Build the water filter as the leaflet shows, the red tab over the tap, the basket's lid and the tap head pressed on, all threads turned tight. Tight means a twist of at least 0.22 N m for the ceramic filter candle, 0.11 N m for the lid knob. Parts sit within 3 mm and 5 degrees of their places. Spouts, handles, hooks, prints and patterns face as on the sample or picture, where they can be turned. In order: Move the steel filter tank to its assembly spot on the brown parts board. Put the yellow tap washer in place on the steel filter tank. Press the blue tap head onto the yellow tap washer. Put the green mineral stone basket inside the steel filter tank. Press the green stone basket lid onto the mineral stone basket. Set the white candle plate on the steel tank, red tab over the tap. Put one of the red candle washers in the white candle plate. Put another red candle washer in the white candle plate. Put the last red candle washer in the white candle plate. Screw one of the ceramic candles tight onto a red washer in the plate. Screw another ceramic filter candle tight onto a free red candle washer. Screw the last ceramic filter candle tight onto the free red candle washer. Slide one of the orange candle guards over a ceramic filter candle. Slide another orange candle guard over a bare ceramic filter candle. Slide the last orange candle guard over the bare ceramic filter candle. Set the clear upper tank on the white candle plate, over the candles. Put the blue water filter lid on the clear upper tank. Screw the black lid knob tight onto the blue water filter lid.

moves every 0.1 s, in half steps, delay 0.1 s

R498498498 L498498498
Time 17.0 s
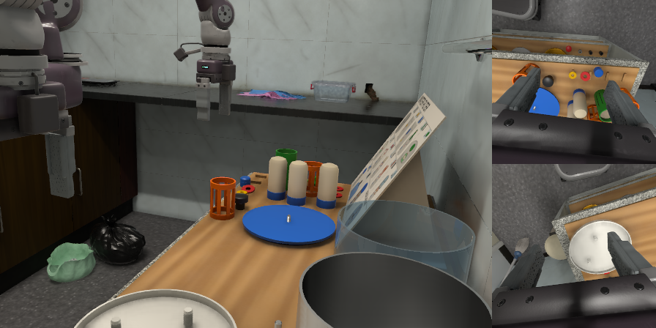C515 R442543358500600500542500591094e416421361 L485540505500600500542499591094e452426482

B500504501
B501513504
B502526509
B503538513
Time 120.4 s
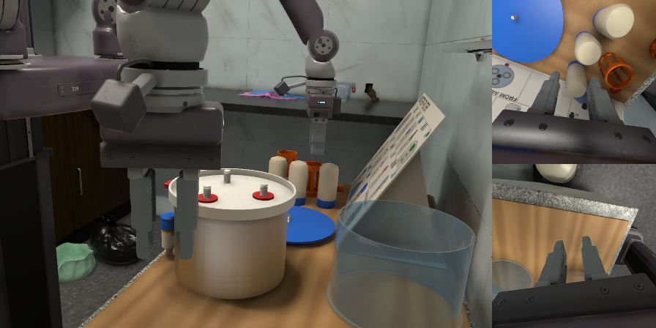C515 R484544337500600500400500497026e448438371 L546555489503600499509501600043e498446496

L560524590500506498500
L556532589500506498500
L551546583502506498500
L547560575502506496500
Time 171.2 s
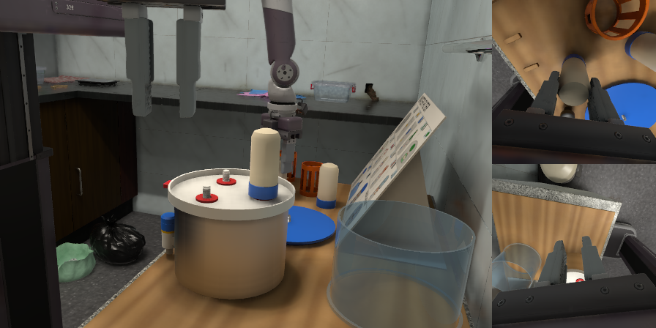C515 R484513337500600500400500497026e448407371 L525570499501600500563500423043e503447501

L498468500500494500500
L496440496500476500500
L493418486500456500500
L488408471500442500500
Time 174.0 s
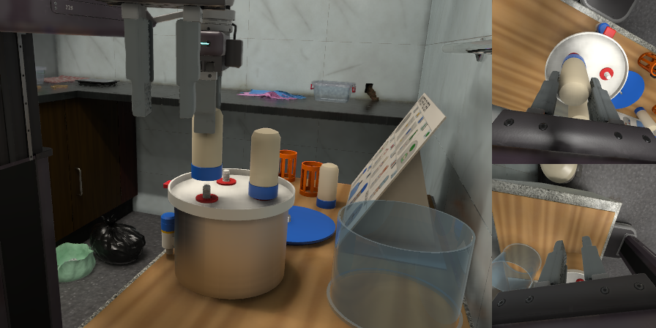C515 R484513337500600500400500497026e448407372 L489527400500600500507500600043e465421443

hold
L498498502
hold
L498498504
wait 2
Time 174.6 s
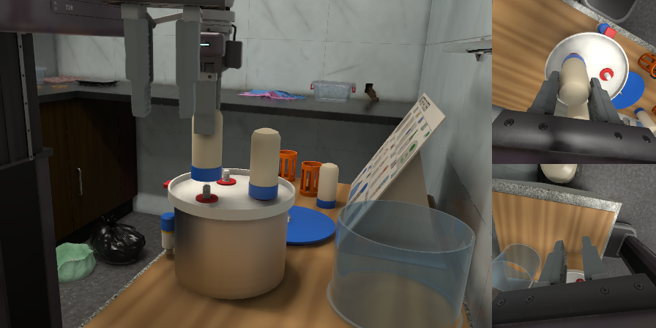C515 R484513337500600500400500497026e448407372 L489528401500600500506500600043e465421443

hold
L498504502
L498510502
L500512502
L500512502
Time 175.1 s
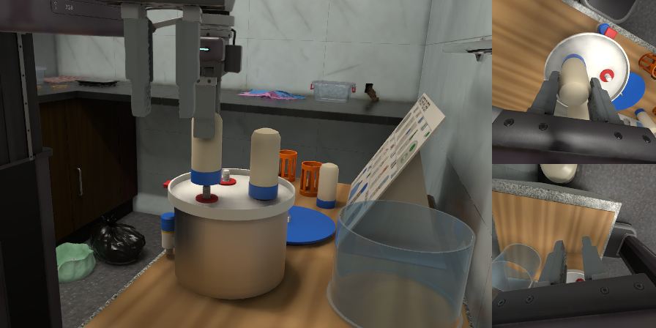C515 R484513337500600500400500497026e448407372 L489529401500600500506500600043e465422443

L498514504
L498514504
L498514502
L498516502
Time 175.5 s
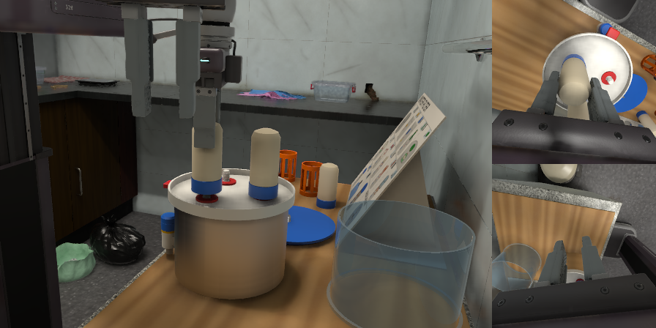C515 R484513337500600500400500497026e448407372 L489533401500600500506500600043e465424442

hold
hold
hold
L498508504500516500500
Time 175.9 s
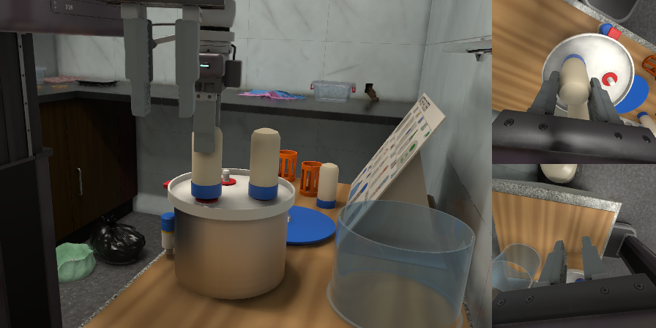C515 R484513337500600500400500497026e448407371 L489534400500600500506500600043e466426442

L498512504500536500500
L498512504500564500500
L498514504500588500500
L498512502500600500500
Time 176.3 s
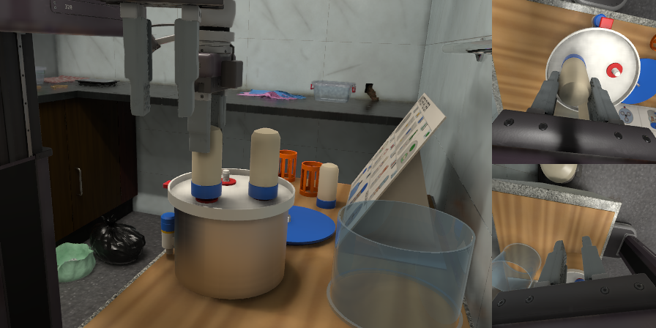C515 R484513337501600500400501497026e448407371 L489534400500600500540500592043e466426442

L498512504500602500500
L498512504500604500500
L498512502500604500500
L498512502500604500500
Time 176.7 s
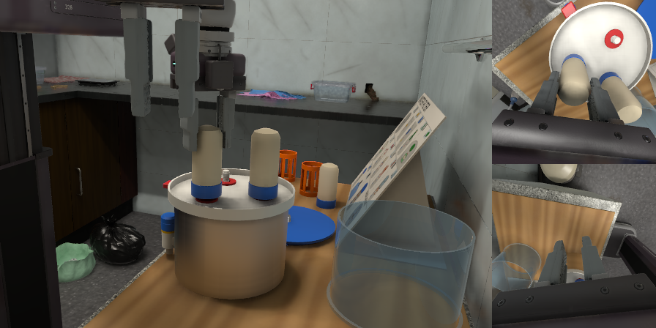C515 R484513337500600500400500497026e448407371 L489534401501600500588500548043e466426442

L498512502500604500500
L498512502500602500500
L498512502500602500500
L498512504500604500500
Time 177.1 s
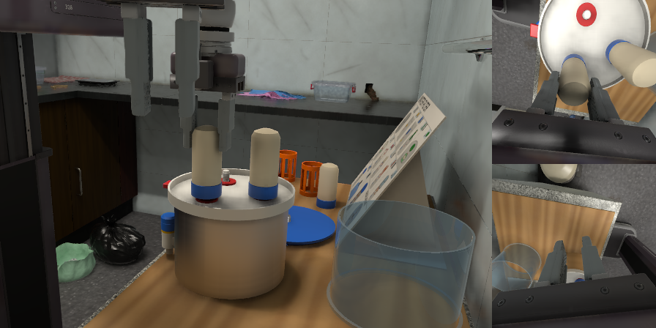C515 R484513337501600500400500497026e448407371 L489534400501600500594499466043e466426442

L498512504500604500500
L498512502500604500500
L498512502500604500500
L498512504500604500500
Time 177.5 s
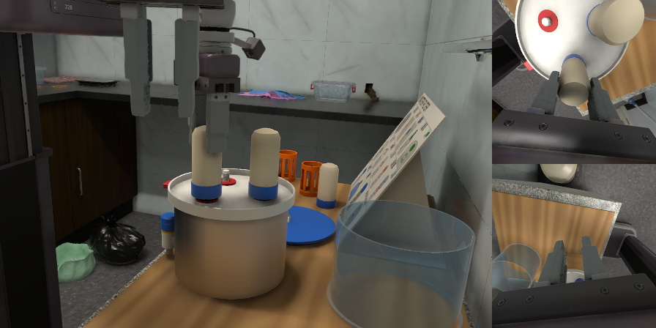C515 R484513337501600500400501497026e448407371 L489534400501600500544499410043e466426442

L498512504500602500500
L498512504500602500500
L498512504500602500500
L498512504500600500500
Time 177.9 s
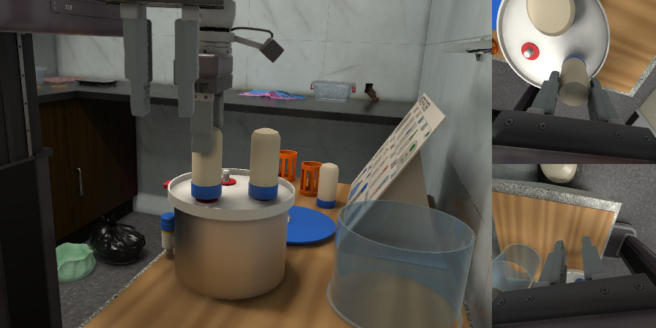C515 R484513337501600500400501497026e448407371 L489534400501600499471500404043e466426442

L498512504500590500500
L498512504500558500500
L498512504500526500510
L498512504500508500508
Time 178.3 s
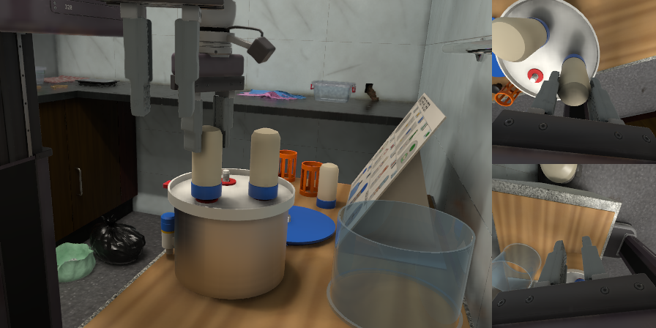C515 R484513337501600500400501497026e448407371 L489535400500600499427500432043e466426442

hold
L498498502
L496496504500498500500
L496490504500486500500
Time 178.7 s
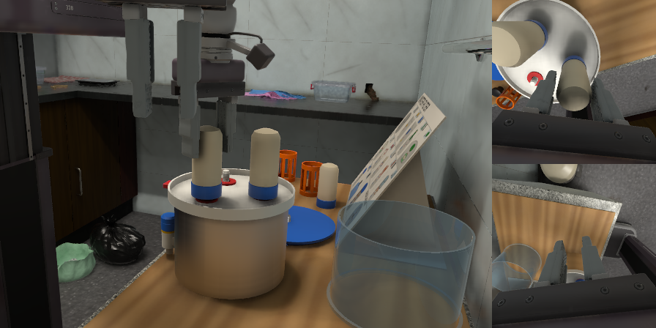C515 R485513337500600500400500497026e448407372 L489536400500600500426500433051e466427442

L498486502500466498500
L500490500500434498500
L500496502500406500500
L498498502500392500500
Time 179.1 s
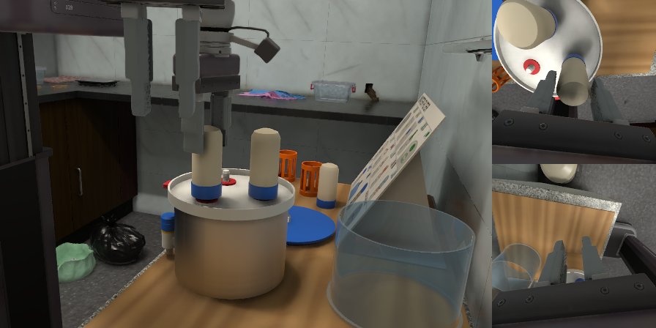C515 R484513337500600500400500497026e448407372 L489535400501600500454500411051e465426442

L498498502500390500500
L498498504500390500500
L498500504500390500500
L498500502500390500500
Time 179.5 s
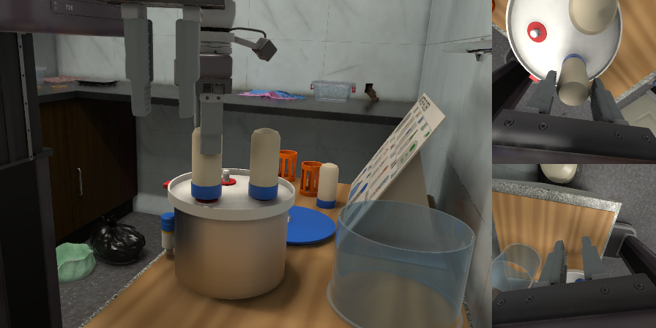C515 R484513337500600500400500497026e448407372 L489534400500600500533500406051e465426442

L498498502500390500500
L498498502500390500500
L498498504500390498500
L498498504500390498500
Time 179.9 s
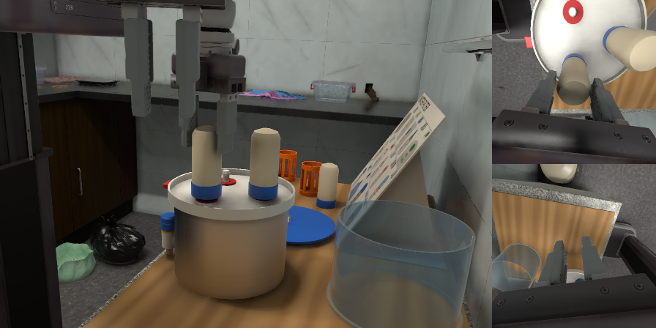C515 R484513337500600500400500497026e448407372 L489535400500600500587500451051e465426442

L498498502500390500500
L498500502500390500500
L500498504500390500500
L500498502498390500500
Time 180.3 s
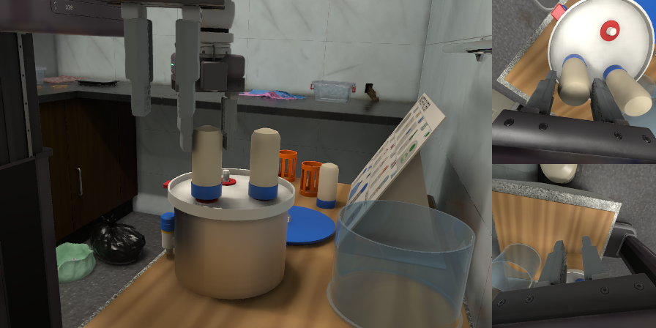C515 R484513337500600500400500497026e448407372 L489535400501600500592499540051e465426442

L498498502498390500500
L498498504500390500500
L498498504500390500500
L498498502500390500500
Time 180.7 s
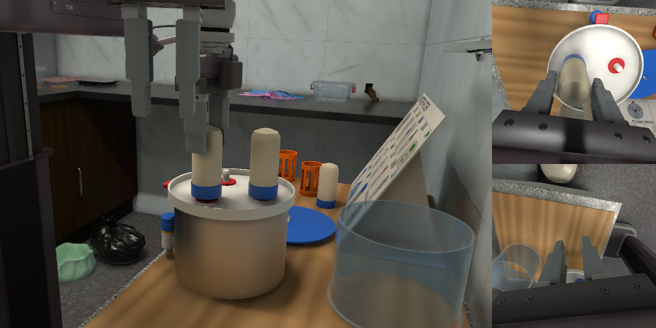C515 R484513337500600500400500497026e448407372 L489535400500600500534500594051e465426442

L498498502500390500500
L498498502500390498500
L498498502500390498500
L498498502498390500500
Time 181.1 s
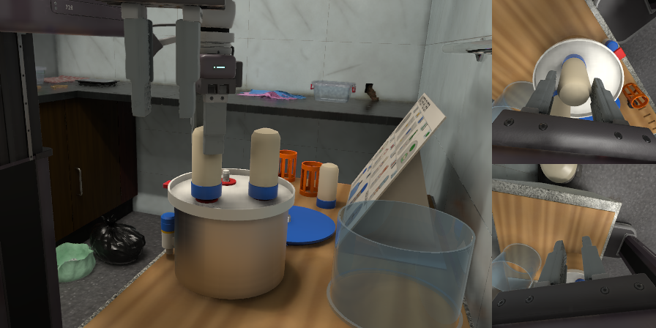C515 R484513337500600500400500497026e448407372 L489535400501600500454500589051e465426442

L498498504498394500500
L500498504500412500500
L498500502500436500500
L498500502500466500500
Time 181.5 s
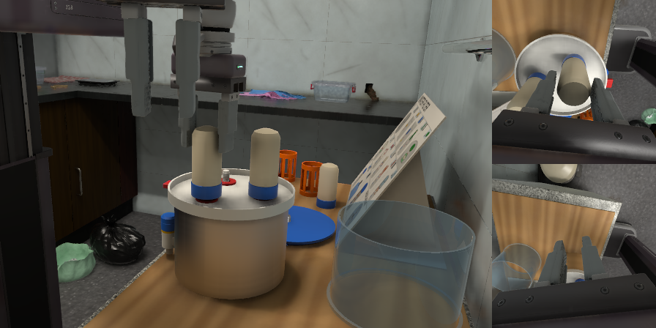C515 R484513337500600500400500497026e448407372 L489535400500600500407500538051e465426442

hold
hold
L498498502500500498487
hold
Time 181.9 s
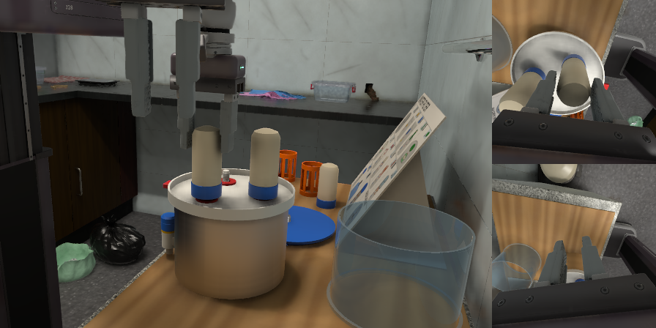C515 R484513337500600500400500497026e448407372 L489535400500600500404500529049e465426442

hold
hold
L498498504500500500495
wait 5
L498496504
hold
hold
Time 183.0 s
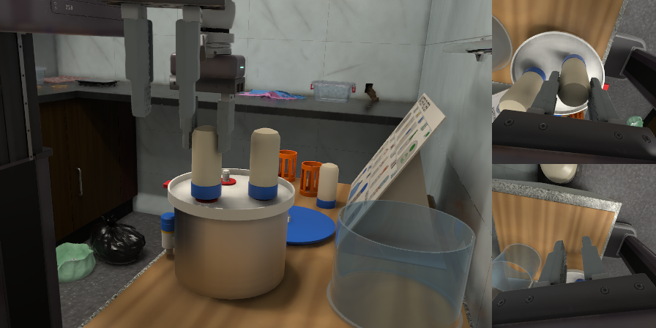C515 R484513337500600500400500497026e448407372 L489535400500600500404500529043e465426442

L498504504500516500500
L498510504500536500500
L500512504500566500500
L500512504500592500500
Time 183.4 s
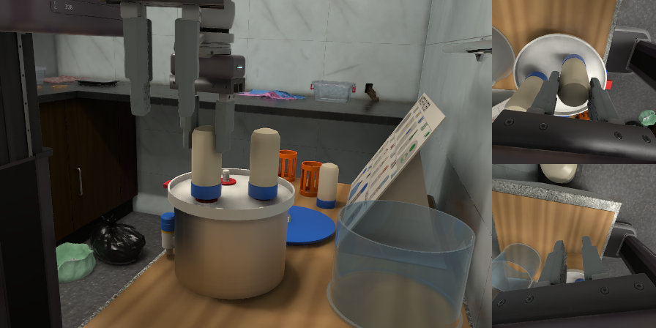C515 R484512337501600500400501497026e448407372 L489535401501600500411500546043e465426442

L500512504500604500500
L500512504500608500500
L500512504500608500500
L500512502500608500500
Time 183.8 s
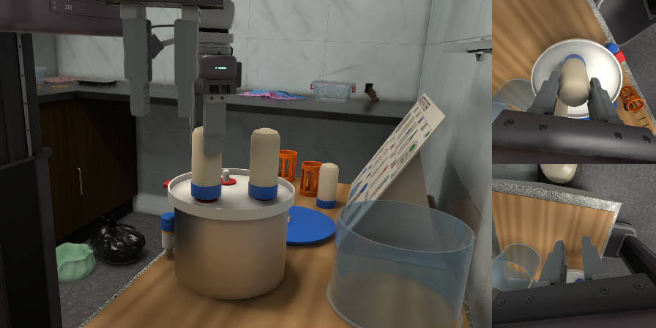C515 R484513337501600500400501497026e448407371 L488535401501600500467500594043e466426442

L500510502500608500500
L500510502500608500500
L500510502500608500500
L500510502500608500500
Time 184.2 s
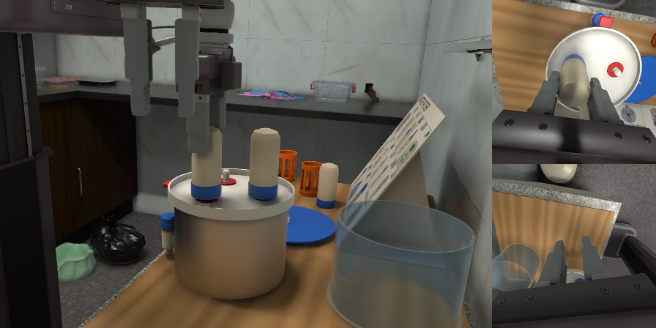C515 R484513337501600500400501497026e448407371 L489535401501600500544500590043e465426442

L500510502500606500500
L500510502500606500500
L500510502500608500500
L500510502502608500500
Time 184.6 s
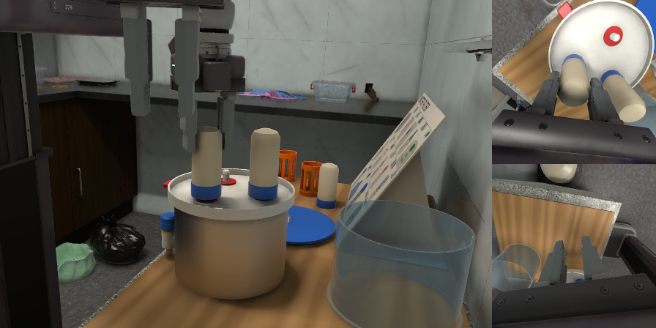C515 R484513337501600500400501497026e448407371 L489535401501600499595500532043e466426442

L498510502502608500500
L498510500500608500500
L498510500500608500500
L498510502500608500500
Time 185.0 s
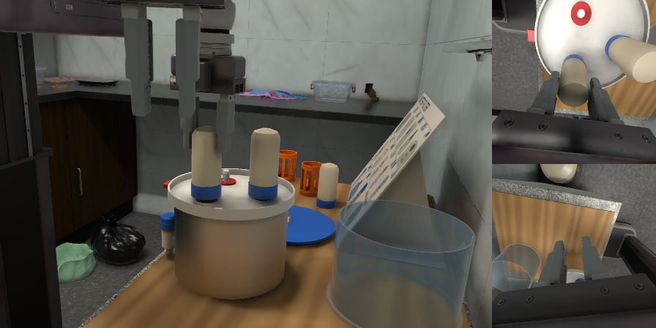C515 R484513337500600500400500497026e448407371 L489535401501600500593499464043e466426442

L498510502500608500500
L498510502500608500500
L498510502500606500500
L498510502500606500500
